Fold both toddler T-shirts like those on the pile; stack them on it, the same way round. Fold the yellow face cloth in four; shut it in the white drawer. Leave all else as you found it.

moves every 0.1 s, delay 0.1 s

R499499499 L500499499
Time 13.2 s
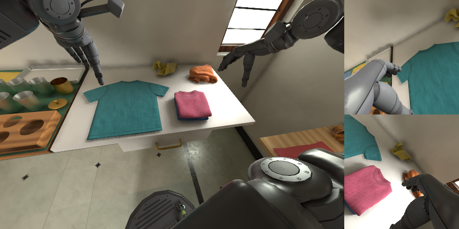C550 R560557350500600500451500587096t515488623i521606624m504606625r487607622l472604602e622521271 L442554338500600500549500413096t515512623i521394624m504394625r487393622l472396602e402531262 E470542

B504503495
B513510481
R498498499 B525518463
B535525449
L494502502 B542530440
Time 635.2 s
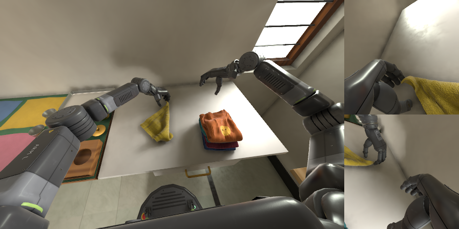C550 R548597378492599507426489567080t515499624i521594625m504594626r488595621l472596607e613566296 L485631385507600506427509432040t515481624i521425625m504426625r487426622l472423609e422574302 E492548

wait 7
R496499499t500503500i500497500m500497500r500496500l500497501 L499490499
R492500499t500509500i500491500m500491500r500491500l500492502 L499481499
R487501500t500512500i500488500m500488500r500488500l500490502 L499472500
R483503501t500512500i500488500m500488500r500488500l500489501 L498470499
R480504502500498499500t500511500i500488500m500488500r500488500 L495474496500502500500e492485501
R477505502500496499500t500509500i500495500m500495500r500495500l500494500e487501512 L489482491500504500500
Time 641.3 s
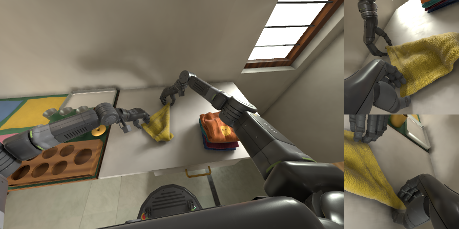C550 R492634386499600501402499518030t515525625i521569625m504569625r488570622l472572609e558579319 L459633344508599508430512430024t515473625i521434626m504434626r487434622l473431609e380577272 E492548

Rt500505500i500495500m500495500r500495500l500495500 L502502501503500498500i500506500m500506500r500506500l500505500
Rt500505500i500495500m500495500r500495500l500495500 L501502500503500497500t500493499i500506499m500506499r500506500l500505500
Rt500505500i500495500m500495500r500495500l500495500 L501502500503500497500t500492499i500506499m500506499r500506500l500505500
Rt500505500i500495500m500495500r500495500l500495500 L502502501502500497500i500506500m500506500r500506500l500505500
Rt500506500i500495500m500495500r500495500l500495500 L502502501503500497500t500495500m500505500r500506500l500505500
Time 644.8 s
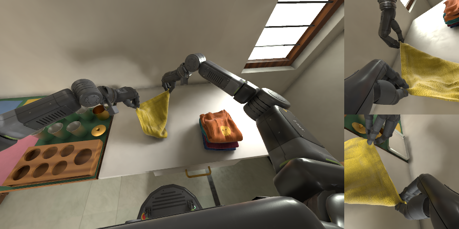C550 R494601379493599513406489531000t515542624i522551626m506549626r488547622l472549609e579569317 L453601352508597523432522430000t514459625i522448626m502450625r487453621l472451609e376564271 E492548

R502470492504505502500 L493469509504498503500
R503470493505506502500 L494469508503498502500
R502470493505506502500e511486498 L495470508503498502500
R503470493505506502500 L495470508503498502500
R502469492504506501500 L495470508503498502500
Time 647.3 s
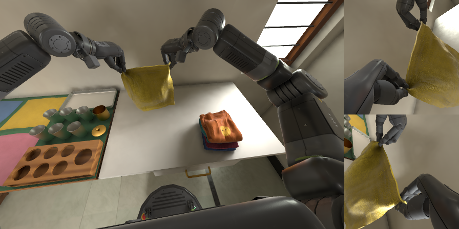C550 R496563372493593535418474551000t515542624i522551626m506549626r488547622l472549609e587553316 L445563365498593536435526428000t514459625i522448626m502450625r487453621l472451609e379548277 E492548

hold
hold
hold
hold
hold
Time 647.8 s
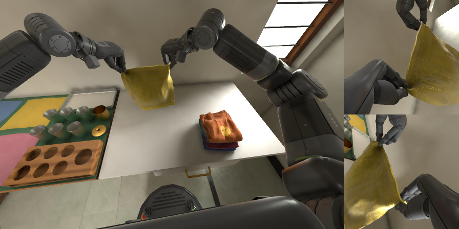C550 R496563372493593535418474551000t515542624i522551626m506549626r488547622l472549609e587553316 L445563365498593536435526428000t514459625i522448626m502450625r487453621l472451609e379548277 E492548

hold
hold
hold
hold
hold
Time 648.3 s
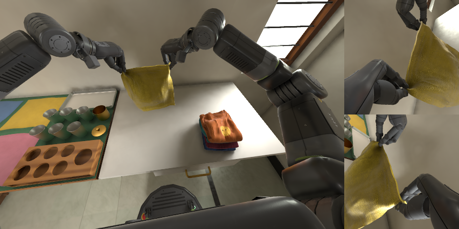C550 R496563372493593535418474551000t515542624i522551626m506549626r488547622l472549609e587553316 L445563365498593536435526428000t514459625i522448626m502450625r487453621l472451609e379548277 E492548

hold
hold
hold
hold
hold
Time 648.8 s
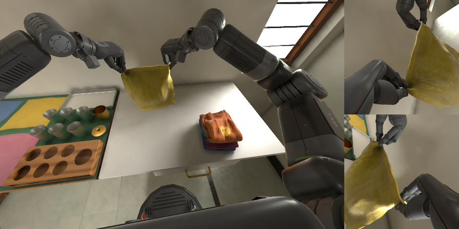C550 R496563372493593535418474551000t515542624i522551626m506549626r488547622l472549609e587553316 L445563365498593536435526428000t514459625i522448626m502450625r487453621l472451609e379548277 E492548

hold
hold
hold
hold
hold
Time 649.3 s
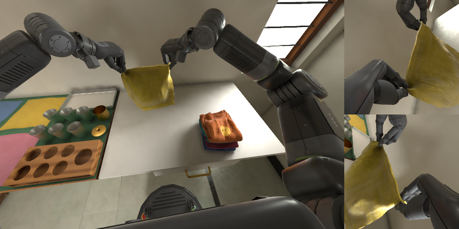C550 R496563372493593535418474551000t515542624i522551626m506549626r488547622l472549609e587553316 L445563365498593536435526428000t514459625i522448626m502450625r487453621l472451609e379548277 E492548

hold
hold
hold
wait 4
R500499506 L499499507
R499500515 L497500515
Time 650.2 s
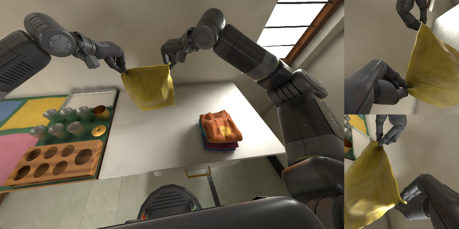C550 R496563372493593535418474551000t515542624i522551626m506549626r488547622l472549609e587553316 L445563365497593536435526428000t514459625i522448626m502450625r487453621l472451609e379548277 E492548

R498502524 L496502524
R497505528 L496505528
R497507527 L495508527
R498509523 L496510523
R499512517 L497512517
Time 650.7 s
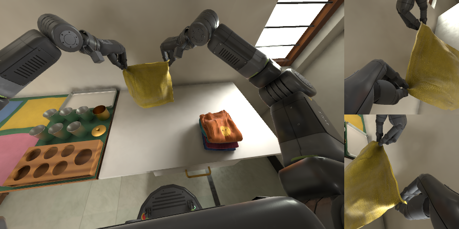C550 R494565384493593535418475551000t515542624i522551626m506549626r488547622l472549609e580554319 L443566377498593536435526428000t514459625i522448626m502450625r487453621l472451609e385550283 E492548

R499516512 L498515512
R500522509e499509500 L499521509
R500526507 L499526507e501510501
R500528504 L499529503
R501527500500500500500 L500526499500500500500
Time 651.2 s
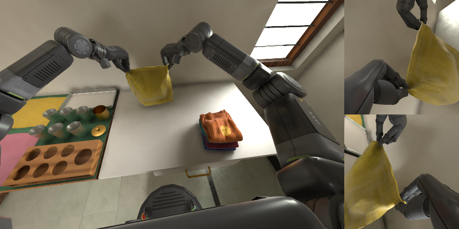C550 R493576390493593535418474551000t515542624i522551626m506549626r488547622l472549609e579559319 L442576383498593536435526428000t514459625i522448626m502450625r487453621l472451609e386554285 E492548

R502524493 L501524493
R502522487499500500500 L502522488499500500500
R503520482 L503520482
R504520478 L503520478499500500500
R504519475499500499500 L503519475499500500500
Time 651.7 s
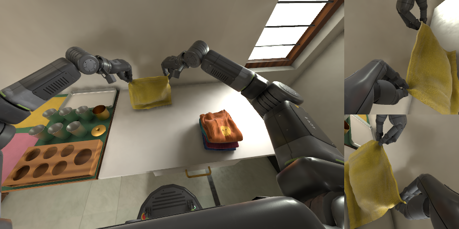C550 R494588385493594534418475551000t515542624i522551626m506549626r488547622l472549609e584565316 L443588378498594535435525428000t514459625i522448626m502450625r487453621l472451609e383560281 E492548

R504519474 L504520474
R504518475499499500500 L504519475499500500500
R504519476498499500500 L503519476498500500500
R504519478 L503519477
R504520478498499499500 L503519478498500501500
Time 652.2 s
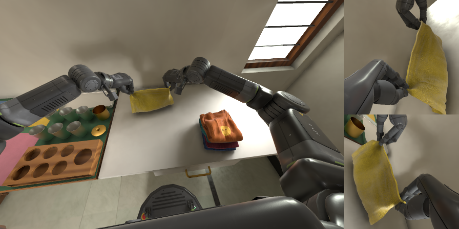C550 R496598373493594532417477551000t515542624i522551626m506549626r488547622l472549609e590571312 L444598366498594533435524428000t514459625i522448626m502450625r487453621l472451609e378564274 E492548

R504519479498499499500e509506493 L503519479498500501500e494504491
R503519478498499499500 L503518479498500500500
R503518479 L503519479498500500500
R503519478498500499500 L503519478498501500500
R504518478498499499500 L504518478498501501500
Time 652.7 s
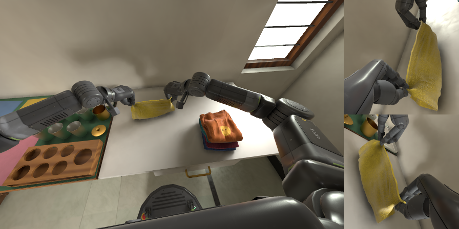C550 R497608363494595530416479551000t515542624i522551626m506549626r488547622l472549609e594576309 L446608356497595530435521427000t514459625i522448626m502450625r487453621l472451609e375567269 E492548

R504518478498499499500 L503518478498500501500
R504518478498499500500 L503518477498500500500
R503517477498499499500 L503517477498500500500
R504516476498499499500 L503516477498500500500
R504515477498500499500 L504516477497500501500
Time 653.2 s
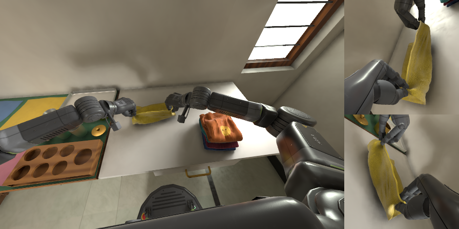C550 R499618352495596527415482550000t515542624i522551626m506549626r488547622l472549609e597580305 L448618345497596527434518427000t514459625i522448626m502450625r487453621l472451609e373571264 E492548

R504515476498500499500 L504515476
R504515476498499499500 L503514476498500500500
R504514475498499499500 L503514475498500500500
R504514474498499499500e507505492 L504513474498500500500
R504513474e507505492 L504513474
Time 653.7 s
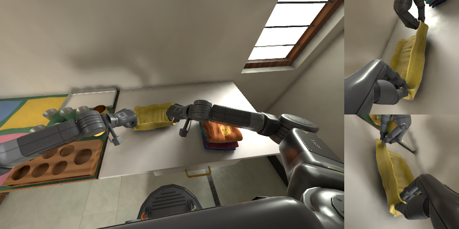C550 R500626340497597523414485550000t515542624i522551626m506549626r488547622l472549609e600584301 L449626333496597523434515426000t514459625i522448626m502450625r487453621l472451609e371575258 E492548

R504512475499500500500 L504512475499501500500
R504509479499500500500 L503510479
R503506484 L502506485e498499494
R501503491 L501503491
hold
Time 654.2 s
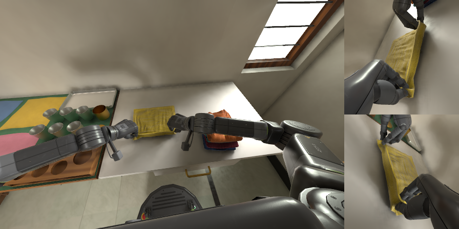C550 R502631331497597522414486550000t515542624i522551626m506549626r488547622l472549609e603587297 L451631323497597522434515427000t514459625i522448626m502450625r487453621l472451609e370576254 E492548

hold
hold
hold
R501494500499500500500 L500494500499499500500
R501489501 L500489501498499500500
R500483504498501500500 L500483504498499500500
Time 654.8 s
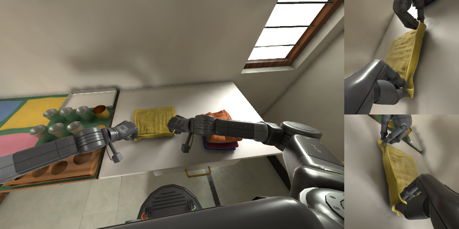C550 R502630330497598521414487550000t515542624i522551626m506549626r488547622l472549609e603586298 L451630323497598521434514426000t514459625i522448626m502450625r487453621l472451609e369575255 E492548

R500480506497502500500 L499480506497499500500
R499478508497502500500 L499478508
R499478510497501500500 L499478510498499500500
R499479513498501500500 L499479513498499500500
R499480515498501500500 L498480515497499500500
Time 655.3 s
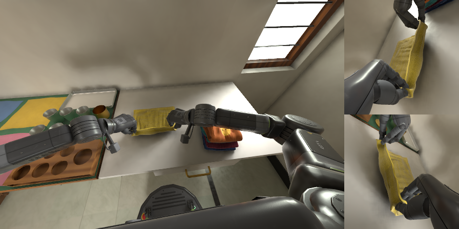C550 R501620334498598517415489552000t515542624i522551626m506549626r488547622l472549609e601581302 L450620327497598517435511425000t514459625i522448626m502450625r487453621l472451609e370570258 E492548

R499483516498501500500 L498483516
R499484517498501500500 L498485517498499499500
R499486519498501500500 L498487519498499499500
R498488521498501500500 L497488521
R498490522498501500500 L497490522498499500500
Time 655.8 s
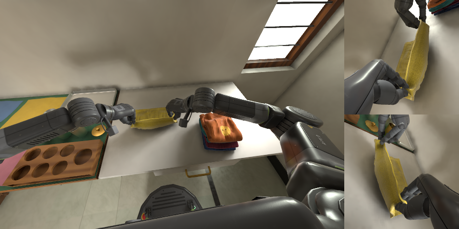C550 R500613343498599514416491554000t515542624i522551626m506549626r488547622l472549609e598577306 L449613336498599513436509423000t514459625i522448626m502450625r487453621l472451609e372567264 E492548

R498493522498501500500 L497493522498499500500
R499497522498501500500 L497497522498499500500
R499500522498501500500 L497500522e507497513
R498502522498501500500e489496508 L497502522499499500500
R498504522 L497505522498499500500
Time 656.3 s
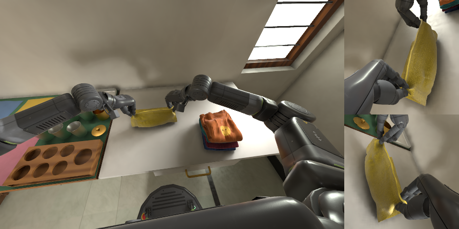C550 R499611354499600510417494556000t515542624i522551626m506549626r488547622l472549609e593575310 L448611347498599510437507423000t514459625i522448626m502450626r487453621l472451609e376566271 E492548

R498506521499501500500 L497507521
R499508520498502500500 L497508520499499499500
R499510520 L497509519498499499500
R499511519499501500500 L497511519
R499514517498501500500 L498514517498499500500
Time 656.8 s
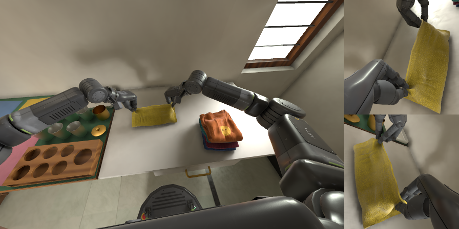C550 R498615364499600506418496557000t515542624i522551626m506549626r488547622l472549609e587576312 L446615357499600506438504422000t514459625i522448626m502450626r487453621l472451609e381568277 E492548

R499516516498501500500 L498516516
R499517514498501500500 L498517514498499500500
R500518512498501499500 L498517512498499500500
R500520511498502499500 L498518510498499500500
R500520510498502500500 L498519509498499500500
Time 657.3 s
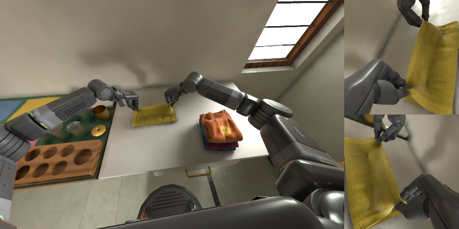C550 R497624372500600502419499559000t515543624i522551626m506549626r488547622l472549609e581579314 L445624365500600502439502421000t514459625i522448626m502450626r487453621l472451609e386572281 E492548

R501517507 L499517507
R501513504499501500500 L499513504499499500500
R502507501 L500506501
R501502499500500500500
L500499499
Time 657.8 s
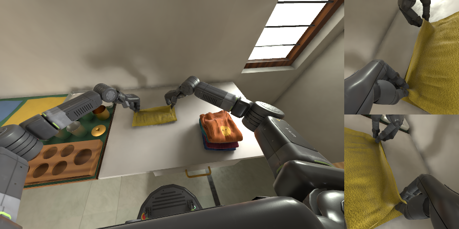C550 R497630375500600500420500560000t515543624i522551626m506549626r488547622l472549609e579581314 L445631368500600500440500420000t514459625i522448626m502450626r487453621l472451609e389575283 E492548

hold
hold
R502500498
R502500496 L500499498
R503501494 L500500498
R503501493 L499501498500500500500
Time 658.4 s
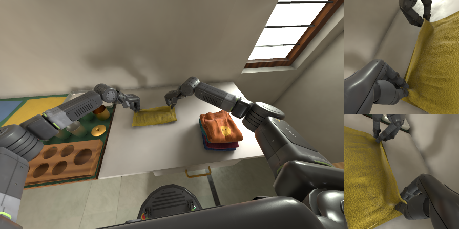C550 R497631374500600500420500560000t515543624i522551626m506549626r488547622l472549609e580581313 L445631367500600500440500420000t514459625i522448626m502450626r487453621l472451609e389575283 E492548

R504502492 L499502498
R504502492 L499502498
R504502493 L499501498
R503501495 L499500498
R503500496 L499500498
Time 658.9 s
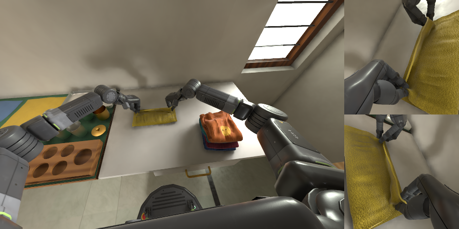C550 R498632371500600500420500560000t515543624i522551626m506549626r488547622l472549609e582582312 L445632367500600500440500420000t514459625i522448626m501450626r487453621l472451609e389575283 E492548

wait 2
R502500499
hold
Rt505537478i496476488m499490494r500502500l500502500 Lt506460477i497524488m503510494r500498501l500498500
Rt502517491i498493496m499502498r499509500l499507501 Lt503481491i498508496m502500498r500490501l498491501
Rt500491499i499512500m499513500r499519501l499518501 Lt501508499i499489499m501486500r499483501l499480501
Rt501480501i499517500m501517500r500520500l500520500 Lt501519500i500483499m502485500r499481500l500481500
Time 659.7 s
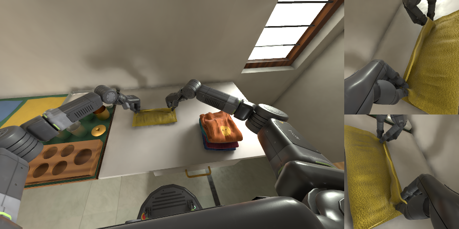C550 R498632371500600500420500560000t514543623i522553626m503552625r487552622l472553610e582582312 L445632367500600500440500420000t514458624i521446627m502448625r487448622l471446610e389575282 E492548

Rt502477501i499521499m501517499l501514499 Lt501522500i500482498m502483499r501489499
Ri499513499m500512500r501508499l501507499 Li500484499m502488500r501491499l501493499
Rt500494500i500504499m500505500l501504500 Lt500505500i499490499m501494500
Rt499500500i500498500 Lm500499500l501497500
Lt500495500i500495500r500501500l501500500
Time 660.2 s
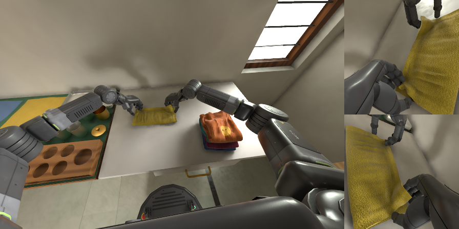C550 R499632371500600500420500560035t515521624i521572625m504571625r488571621l472572609e583582312 L445632367500600500440500420037t515478624i521425624m504428625r488430621l472428609e389575282 E492548

Rt500506500i500501500r500496500l500497500 Lt501488498i500503500m500502499l501502500
Rt501511499i500498500m500498500 Lt502479495i500509500m500505499l500502500
Rt501514497i500496499m500497499l500496500 Lt503473491i500515498m500507498
Rt501509498r500498500 Lt502481494l500501500
Rt500503500m500498500r500497500l500497500 Lt500495499i500505500m500503500r500503501l500503500
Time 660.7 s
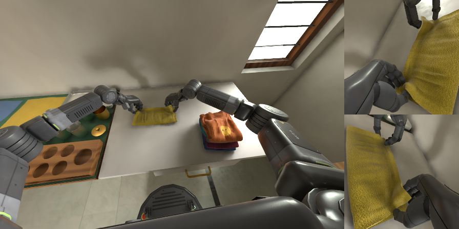C550 R499632371500600500420500560020t516534623i521568625m504568625r488567621l473569610e582582312 L445632367500600500440500420005t517455618i521434623m504434624r488431621l472429609e389575282 E492548

Rt500497501i500501500 Lt499506503i500500501r500504500l500504500
Rl500498500 Lt498508504i500499501r500504500l500504500
Rt499497501i500501501r500498500l500498500 Lt499508504r500504500l500504500
Rt499497501 Lt499506503i500498501m500500501
Ri500500501 Lt499505502i500498501
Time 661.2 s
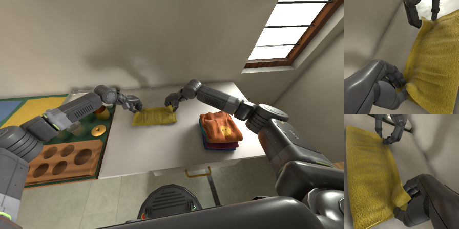C550 R499632371500600500420500560021t515532623i521568625m504567625r488564621l473566610e582582312 L445632367500600500440500420010t516460622i521434624m504436624r488436622l472434609e389575282 E492548

Rm500499500l500499500 Lr500502500l500501500
Rr500499500 Lm500501500r500502500l500502500
R501499502 L499498501t500502500
R501498506l500499500 L498498504
R502497510 L496498508
R502498513 L495498510
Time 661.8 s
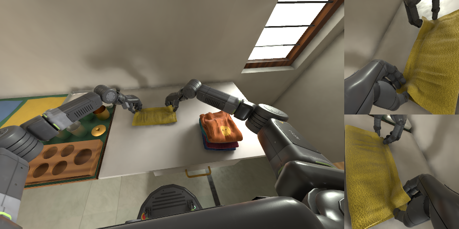C550 R499632373500600500420500560022t515530624i521568626m504566625r488562621l473565610e581582312 L444632368500600500440500420015t515465624i521433625m504436625r488439622l472437609e389575283 E492548

R502498515t500495501m500502501r500507500l500507500e492494505 L494497511
R502498517t500493501i500502500m500504501r500509500l500509500 L494497511t500501500
R503497517t500494500m500504500 L493498510t500508501i500501500m500497500r500494500l500494500
R503498515 L494498509t500511501i500497500m500493500r500490500l500491500
R504497509501497501500r500501500 L497497505500502500500l500491500
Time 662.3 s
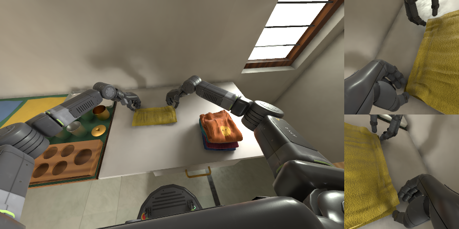C550 R500632381500600500420500560031t515524625i521570626m504570625r488571621l473573610e577580315 L441632374500600500440500420020t515469624i521433625m504435625r488436622l472435609e392575286 E492548

R505496504501495501500 L499495502500504500500
R505493500501493501500 L500493499500505500500
R505489499501492501500 L501490499501505500500
R505485498501491502500 L501486498500505500500e500492503
R506483497501491502500 L501483497500506500500
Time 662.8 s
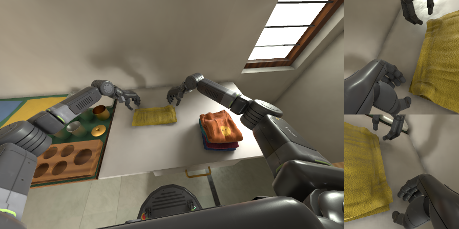C550 R502629383498600501414498551032t515524624i521570626m504570625r488571621l473573610e578579315 L440629375500600500434500425032t515476624i521430625m504429625r488429622l472428609e393574287 E492548

R505481496501491502500 L503480497500506500500
R505479495501492501500 L505480496500506500500
R504481495500493501500 L505481496500505500500
R504485495500495501500 L504485496500504500500
R502492496 L502491497
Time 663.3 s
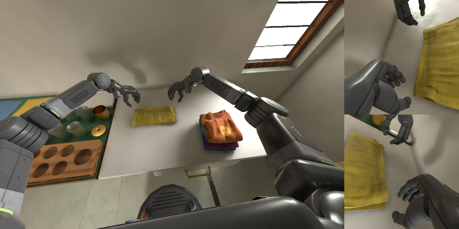C550 R504620381496600502408495539032t515524624i521570626m504570625r488571621l473573610e581577315 L442620374500600500427500431032t515476624i521430625m504429625r488429622l472428609e392570287 E492548

R501496498500499500500
hold
hold
hold
hold
R503496498 L501500495500502500500t500502500i500498500m500498500r500498500l500498500
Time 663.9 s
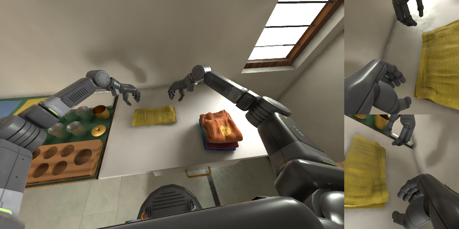C550 R505619381495600502407495538032t515524624i521570626m504570625r488571621l473573610e581576314 L442619373500600500427500432032t515476624i521430625m504429625r488429622l472428609e392570287 E492548

R507492496500501500500 L501500491501505499500
R512487495500502500500 L501502486501509499500l500498500
R516484493500503500500 L501503483501512498500
R517483492500503500500 L501504483501513498500
R518483491500503500500 L501504484501513498500
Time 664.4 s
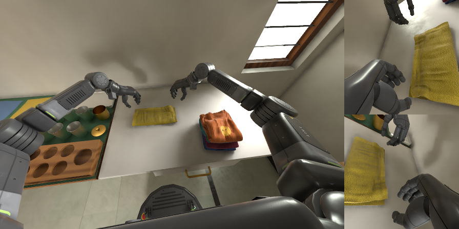C550 R509614379495600502409495540032t515524624i521570626m504570625r488571621l473573610e587574312 L442620368502600501418502442035t515478624i521428625m504427625r488427622l472426609e389572284 E492548

R517484491500503500500 L502505485501513498500
R517484491500503500500 L501505487501513498500
R516484491500502500500e517491493 L500506489501513498500
R516484490500502500500 L500506492501512498500
R516484489500503500500 L501506493501510498500e503503501
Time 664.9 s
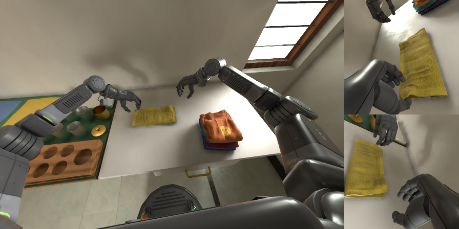C550 R518606375495600503411495544032t515524624i521570626m504570625r488571621l473573610e596570309 L443623362506600502408506462035t515478624i521428625m504427625r488427622l472425609e389576283 E492548

R516484489500504500500 L501506494501508498500e502501501
R517484488500504500500 L501506494501508499500e503503502
R516485487499503500500 L502508494500507499500
R516485487500503500500 L502508496500507499500
R515485487500503500500 L502509497500507499500
